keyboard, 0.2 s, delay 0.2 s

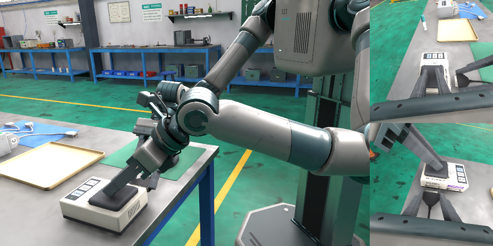R -124 368 601, -29 71 -64, -91 -1 40, 52. L -167 320 511, -71 68 19, 26 0 97, 25. Camera 402, -1 34 94, 100 4 0

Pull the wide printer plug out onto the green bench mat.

R> f1 s1 x10 L> s2
